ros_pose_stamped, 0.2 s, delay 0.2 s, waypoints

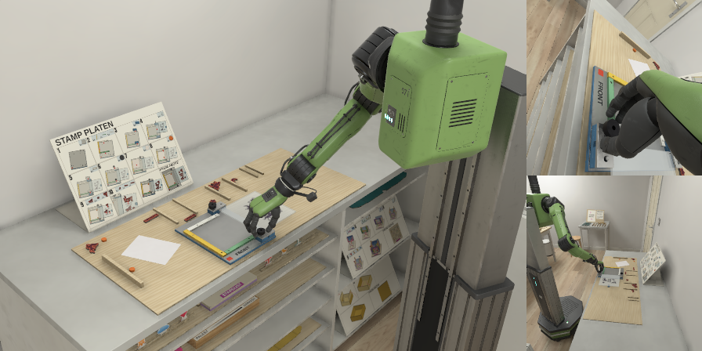R 242 -430 53, 5 -18 -98, 100 5 4, 29, tips 15 25 124, 24 69 126, 6 69 126, -10 40 66. Base. Camera 803 946 1067, -33 -81 -49, -93 37 2
pose: {position: {x: 0.2419, y: -0.4296, z: 0.0533}, orientation: {x: 0.689, y: 0.719, z: -0.048, w: 0.081}}
gripper: {position: 0.0293}
thumb: {thumb_x: 0.0153, thumb_y: 0.0247, thumb_z: 0.1243}
index: {index_x: 0.0242, index_y: 0.0689, index_z: 0.1257}
middle: {middle_x: 0.0059, middle_y: 0.0691, middle_z: 0.1256}
ring: {ring_x: -0.0099, ring_y: 0.0405, ring_z: 0.0656}
base: {forward: 0.0000, left: 0.0000, turn_left: 0.000}

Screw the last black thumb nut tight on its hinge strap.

pose: {position: {x: 0.2408, y: -0.4295, z: 0.0534}, orientation: {x: 0.698, y: 0.711, z: -0.043, w: 0.073}}
gripper: {position: 0.0180}
thumb: {thumb_x: 0.0153, thumb_y: 0.0297, thumb_z: 0.1243}
index: {index_x: 0.0237, index_y: 0.0618, index_z: 0.1258}
middle: {middle_x: 0.0059, middle_y: 0.0631, middle_z: 0.1256}
ring: {ring_x: -0.0099, ring_y: 0.0404, ring_z: 0.0657}
